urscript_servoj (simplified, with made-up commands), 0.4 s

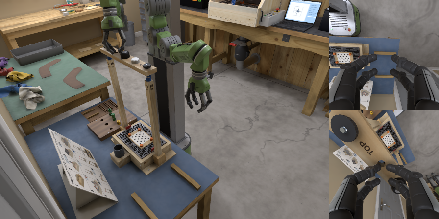R joints -56 24 88 16 61 -149 -28, 383 248 1263, 14 20 -97, -82 57 0, 9, tips 18 -13 146, 18 12 145, -18 17 147, -18 -17 147. L joints 70 -3 79 35 58 -145 -102, 240 632 1060, 0 0 -100, 0 100 0, 30, tips 18 23 147, 18 -23 147, -18 -23 147, -18 23 146. Torso joints 820. Base. Camera 872 1175 1663, -50 -62 -60, -75 66 -6
right: servoj([-0.9736, 0.4168, 1.5403, 0.2717, 1.0668, -2.6049, -0.4971])
right: rq_move(236)
right: set_thumb([0.018, -0.013, 0.146])
right: set_index([0.018, 0.012, 0.145])
right: set_middle([-0.018, 0.017, 0.147])
right: set_ring([-0.018, -0.017, 0.147])
left: servoj([1.2151, -0.0512, 1.3861, 0.6121, 1.0068, -2.5336, -1.7752])
left: rq_move(195)
left: set_thumb([0.018, 0.023, 0.147])
left: set_index([0.018, -0.023, 0.147])
left: set_middle([-0.018, -0.023, 0.147])
left: set_ring([-0.018, 0.023, 0.146])
set_torso([0.820])
set_base([0.000, 0.000, 0.0000])

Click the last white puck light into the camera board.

right: servoj([-0.9720, 0.4095, 1.5291, 0.2839, 1.0598, -2.5957, -0.5070])
right: rq_move(175)
right: set_thumb([0.018, -0.026, 0.149])
right: set_index([0.018, 0.029, 0.150])
left: servoj([1.2135, -0.0478, 1.3841, 0.6102, 1.0058, -2.5333, -1.7742])
left: rq_move(196)
left: set_thumb([0.018, 0.022, 0.147])
left: set_index([0.018, -0.022, 0.147])
set_base([0.000, 0.000, -0.0001])
